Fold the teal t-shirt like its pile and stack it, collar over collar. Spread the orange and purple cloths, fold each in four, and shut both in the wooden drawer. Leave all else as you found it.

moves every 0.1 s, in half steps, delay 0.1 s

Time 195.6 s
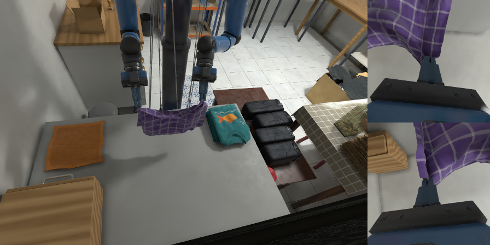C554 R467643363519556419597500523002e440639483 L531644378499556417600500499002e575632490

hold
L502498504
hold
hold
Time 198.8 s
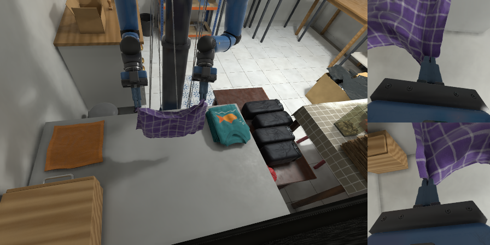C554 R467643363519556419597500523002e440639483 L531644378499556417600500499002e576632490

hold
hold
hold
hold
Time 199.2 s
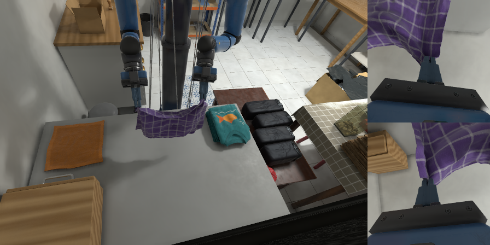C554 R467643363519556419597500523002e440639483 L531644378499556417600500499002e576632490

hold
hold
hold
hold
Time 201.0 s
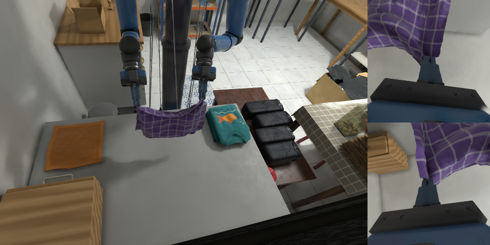C554 R466644366519556420597500523002e439639485 L530644381500556417600500500002e578631490

R482502537 L489502538502498499500
R483504530503500501500 L490504531503498501500
R486506522 L493506523503498501500
R489508514 L495506513502496499500
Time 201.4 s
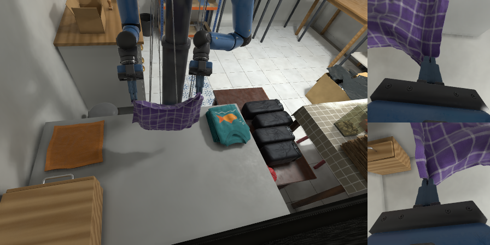C554 R462644373519557420597500523002e439635495 L528645389501557418600500501002e588629486

R494508507 L495508509
R497514504503500501500 L497516504503498501500
R500524500505500502500 L502524499504500500500
R500532496507500501500 L502532495506500499500
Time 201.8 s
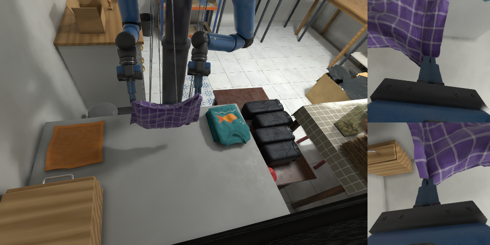C554 R460647375519558421597500523002e440634498 L527648391502558419600500503002e590629483

R501538493507500501500 L501538493507500501500
R502544490505500502500 L502542490507500501500
R503544488505500502500 L501544488506500499500
R504540485507500501500 L504542485506500499500
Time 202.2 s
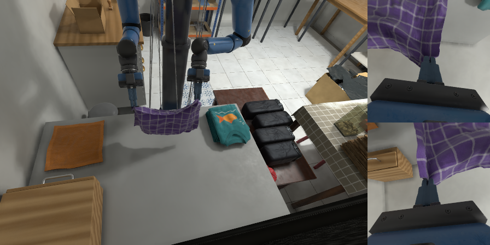C554 R461656373518562424597500523002e440635496 L527656389502562422600500503002e587629486

R506538480507500501500 L506538480507500501500
R507538472507500501500 L505536473507500501500
R507538468507500501500 L507538468506500499500
R507538464505498502500 L509538463506500499500
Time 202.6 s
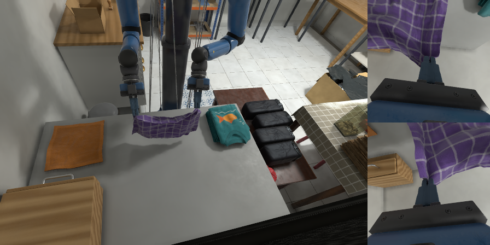C554 R462665368517566427597500523002e440637490 L529665384502566425600500503002e580631488

R508538461505498502500 L510538460507500501500
R510538460507500501500 L510538460507500501500
R508538461507500501500 L509538463506500499500
R507538464507500501500 L510536464506500499500
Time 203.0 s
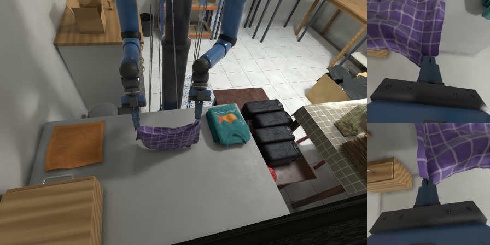C554 R464674359517570430597500523002e442640480 L531674375502570428600500503002e570635487

R508536465508500503500 L508536465507500501500
R509536467508500503500 L508538465509500500500
R509538467507500501500 L508538465509500500500
R508538465507500501500 L508536465507500501500
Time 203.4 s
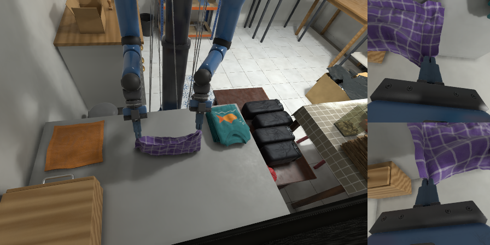C554 R466682351516574435597500523002e443641470 L533682367502574433600500503002e562638481

R507536464508500503500 L508536465507500501500
R508536465508500503500 L510536464508500498500
R509534467507500501500 L509534467508500498500
R506520480504500500500 L504520480
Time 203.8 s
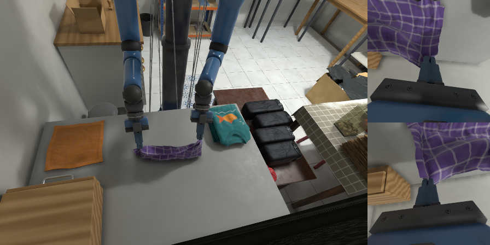C554 R468691343514578439597500523002e445641459 L535691359502578437600500503002e557640473

hold
L501498502
hold
hold
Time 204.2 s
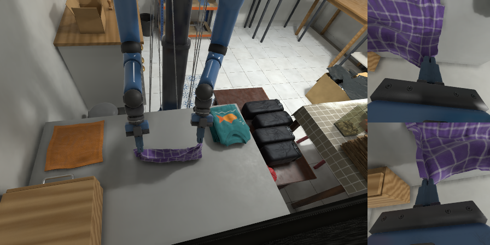C554 R468692342514579440597500523002e446641455 L535692357502578438600500502002e556640470

L500500500
R499500498 L499502498
L499502498
hold
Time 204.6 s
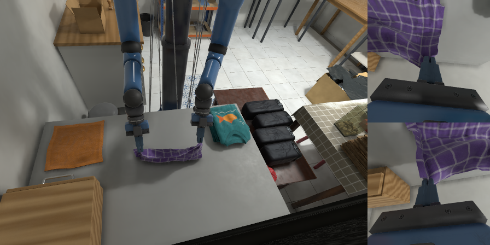C554 R468692342514579440597500523002e446641455 L535692357502578438600500503002e556640470

hold
hold
R503504483 L504504480500498500500
R506510466500502500500 L506510460
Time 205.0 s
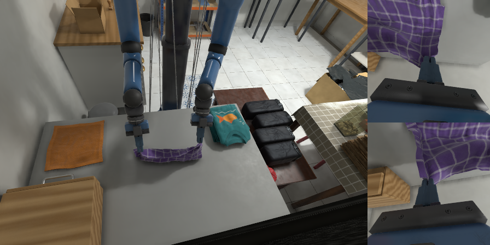C554 R468692341514579440597500523002e446641455 L535693357502578438600500503002e556640470

R507512459 L508512450500496500500
R505512458500502500500 L508512450
R506510460500502500500 L507510455500496500500
R507508464500502500500 L507508457
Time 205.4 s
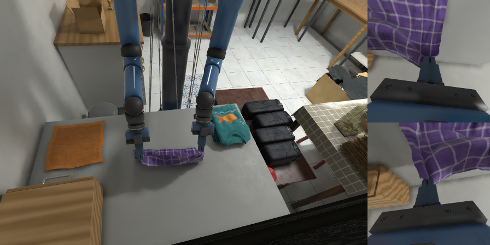C554 R470695332513579440598500522002e447640447 L537695346503578438600500505002e553641461

R505508464500502500500 L508508456500498500500
R505510463500504500500 L507508455500496500500
R506510460 L507510453
R506510462500502500500 L507512453500498500500
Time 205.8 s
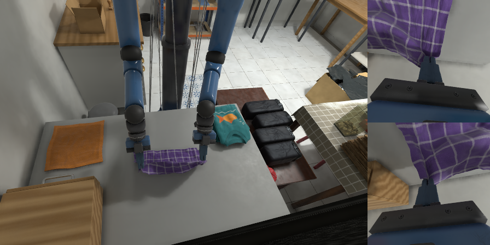C554 R471697324512579440598500519002e449638438 L538697336505578438600500508002e551641451

R506510462 L507510455500496500500
R506510466500502500500 L507508459
R504504480 L504504476
R502500495
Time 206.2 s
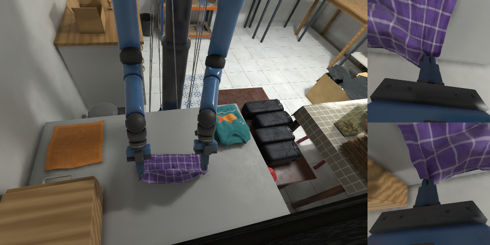C554 R472700316511579440598500518002e451635428 L540700326506579438600500509002e549640441

L501498502
hold
hold
hold
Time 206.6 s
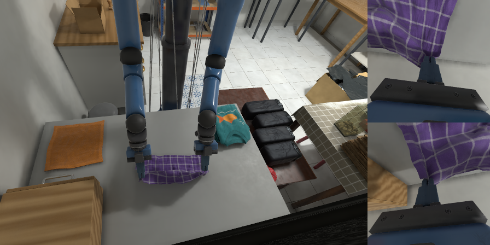C554 R473700316511579439598500518002e451634427 L540700326506578438600500509002e549640440

hold
hold
hold
hold
Re499510503 Le500508500
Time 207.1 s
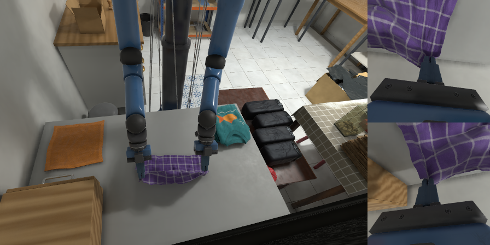C554 R473700315511579439598500518002e451634427 L540700326506579438600500509002e549640440

Re499516503 L500498500e501514502
R500498500e500520504 Le501518502
Re500522504 Le501520502
Re498526505 Le501524502
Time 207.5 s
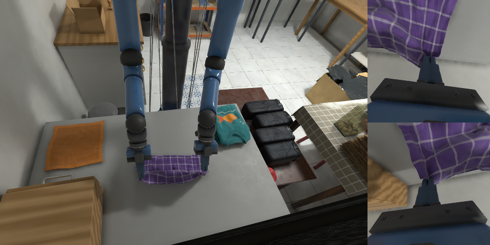C554 R473700316511579439598500518002e451637428 L540700326506578438600500509002e549643441

Re498530505 Le501528502
Re500534504 Le501532502
Re500536504 Le501534502
Re499538503 Le500536500
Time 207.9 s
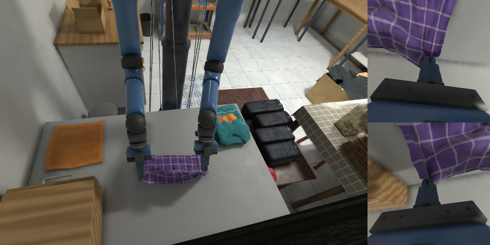C554 R473700316511579439598500518002e451644429 L540700326506579438600500509002e550649441

Re499540503 L500498500e500538500
Re500540500 Le499540498
Re500540500 Le499540498
Re499540498 Le498540496
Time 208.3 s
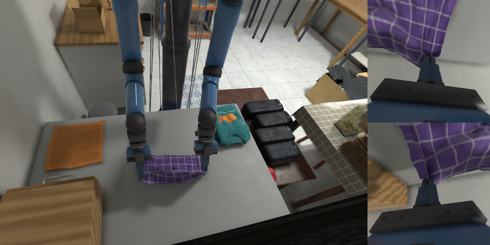C554 R473700316511579440598500518002e451652430 L540700326506578438600500509002e550657441

Re501540497 Le499540494
Re500540496 Le499540494
Re500540496 Le498540492
Re502538495 Le498540492
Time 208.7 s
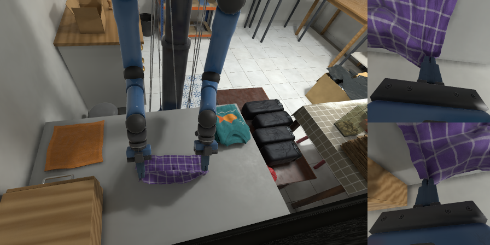C554 R473699316511579439598500518002e451661429 L540700326506579438600500509002e549666440

Re501538493 Le498538490
Re501538493 Le498538490
Re500538491 Le498538490
Re502536490 Le499538487
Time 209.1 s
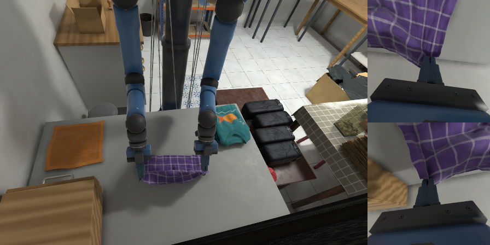C554 R473700316511579439598500518002e451670428 L540700326506578438600500509002e549675438

Re502536490 L500500500e498538486
Re501536488 Le498538486
Re501534488 Le498536486
R500500500e502528490 Le499528487
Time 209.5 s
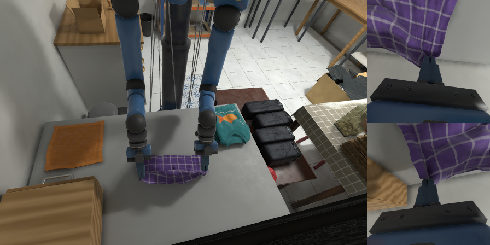C554 R473699316511579439598500518002e451678426 L540700326506578438600500509002e549683436

Re501522493 Le498522490
R500500500e501516493 Le498518492
Re500514496 Le499514494
L500502500
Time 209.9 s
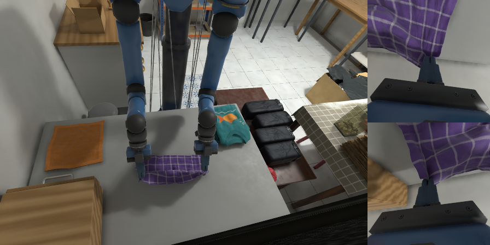C554 R473700316511579439598500518002e452683424 L540700326506578438600500509002e548689433

Re501508497 Le498508496
hold
hold
hold
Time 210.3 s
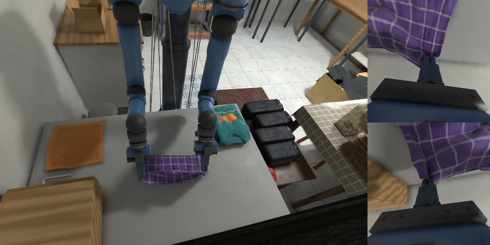C554 R473700316511579439598500518002e452685423 L540700326506579438600500509002e548691432

hold
hold
R502516486 L503514488
R505532473 L506530471
R506536466 L509534463501498502500
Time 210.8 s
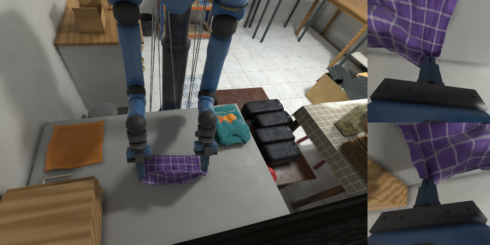C554 R473701314511579440598500518002e452684423 L540701325506578438600500509002e548690432

R508534465 L510534464
R509530467 L509532467500500500500
R508528470 L507528468
R507528472 L507528468
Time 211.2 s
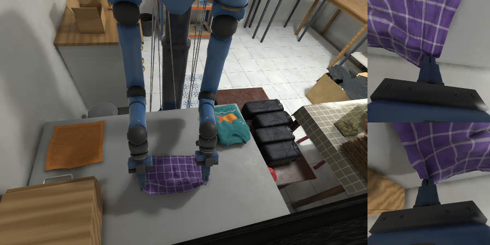C554 R475709307511579440598500518002e453682418 L542709317506579439600500510002e548689428

R506528471 L509528467
R507528468 L508526470
R507526468 L508526470
R507524472 L507524468
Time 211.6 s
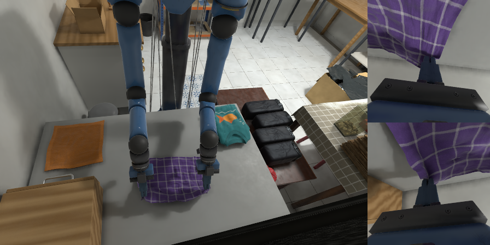C554 R476715300511579439598500518002e454679413 L544715310506579439600500510002e549687423

R507522472 L507524468
R506522471 L508522470
R506522471 L507522472
R506520471 L506520471
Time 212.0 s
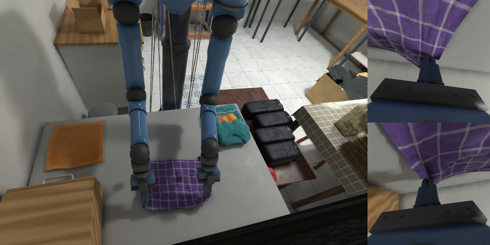C554 R478721293511579440598500518002e455674407 L546720303506579439600500510002e549685418

R508518474 L507518472
R504510485 L503510483
hold
hold
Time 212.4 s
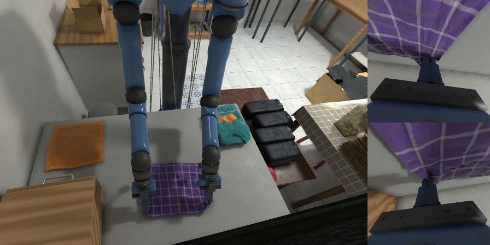C554 R479725288511579440598500518002e457669401 L547724297506579439600500510002e549683413

hold
L501500502
hold
R502504499 L502504499
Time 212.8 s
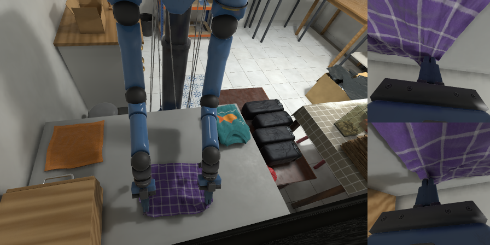C554 R479724288511579439598500518002e457669402 L547724297506579439600500510002e549683413

R501508497503500501500 L501508497503500501500
R501510497504500500500 L500510496504500500500
R501512497504500500500 L500512496504500500500
R501514497504500500500 L501514497504500500500
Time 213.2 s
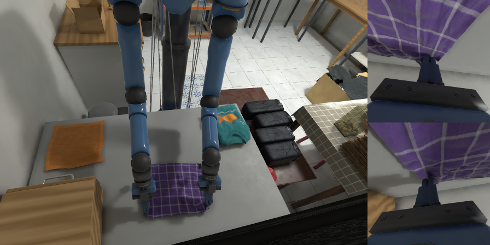C554 R479726288511580441598500518002e457668400 L547726297506580440600500510002e549682412

R501512497505500502500 L503510496504500500500
R501508497503500501512 L501508497504500500512
hold
hold
